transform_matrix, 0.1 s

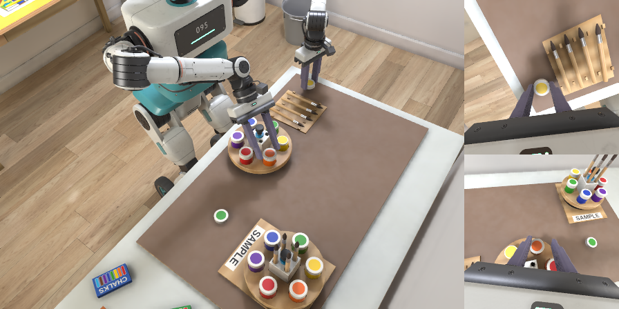R 521 -98 880, 57 -11 -81, -19 -98 0, 52. L 377 285 806, 0 0 -100, -12 -99 0, 42. Base. Camera 1003 -636 1790, -47 39 -79, 70 72 -6
right matrix: 0.800 -0.188 0.570 0.521 -0.150 -0.982 -0.113 -0.098 0.581 0.005 -0.814 0.880; gripper: 0.052
left matrix: 0.993 -0.117 0.002 0.377 -0.117 -0.993 0.003 0.285 0.002 -0.004 -1.000 0.806; gripper: 0.042
base: 0.000 0.000 0.000

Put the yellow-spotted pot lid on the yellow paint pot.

right matrix: 0.870 -0.136 0.474 0.525 -0.118 -0.991 -0.067 -0.140 0.478 0.002 -0.878 0.884
left matrix: 0.994 -0.109 0.002 0.396 -0.109 -0.994 0.003 0.242 0.002 -0.004 -1.000 0.825; gripper: 0.032
